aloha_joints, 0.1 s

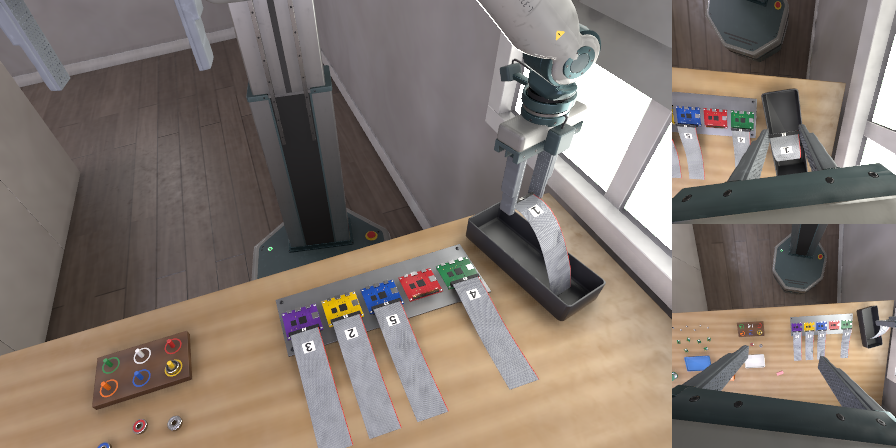R joints 110 21 -91 88 -72 96 -113, 623 -70 513, 0 0 -100, 0 100 0, 128. L joints 102 -10 139 111 98 42 105, 506 416 140, 3 1 -100, -42 91 0, 55. Torso joints 924. Camera 1012 109 678, -68 -2 -73, 8 99 -11
[1.779, -0.175, 2.428, 1.935, 1.716, 0.725, 1.834, 0.43, 1.915, 0.373, -1.595, 1.530, -1.257, 1.684, -1.971, 1.00, 0.924]

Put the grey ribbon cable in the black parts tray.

[1.688, -0.200, 2.417, 1.918, 1.740, 0.764, 1.850, 0.35, 1.914, 0.374, -1.595, 1.532, -1.258, 1.683, -1.969, 1.00, 0.924]
